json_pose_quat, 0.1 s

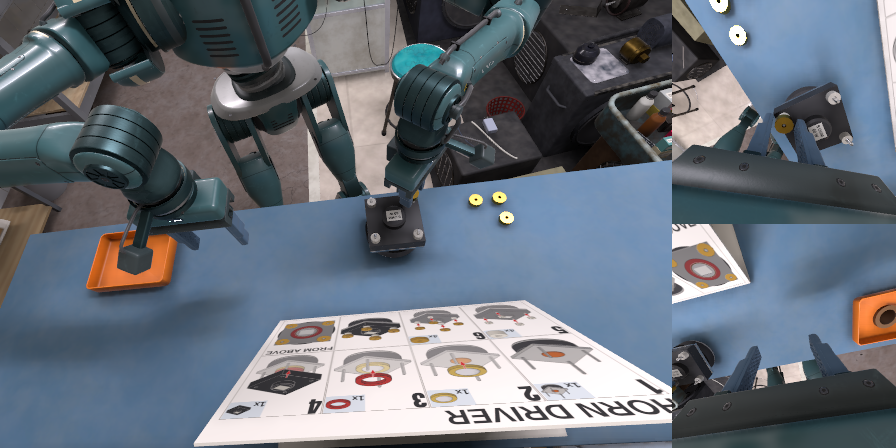R 426 -189 164, 0 -1 -100, -36 -93 1, 68. L 456 132 90, -1 0 -100, 49 -87 0, 31. Base. Camera 705 -56 587, -45 8 -89, 41 90 -13
{"right": {"position": [0.426, -0.189, 0.164], "rotation": [0.004, 0.983, -0.181, 0.003], "gripper": 0.068}, "left": {"position": [0.456, 0.132, 0.090], "rotation": [0.001, -0.967, -0.254, 0.003], "gripper": 0.031}, "base": [0.000, 0.000, 0.000]}

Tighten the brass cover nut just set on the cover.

{"left": {"position": [0.455, 0.132, 0.090], "rotation": [0.001, -0.910, -0.414, 0.003]}}
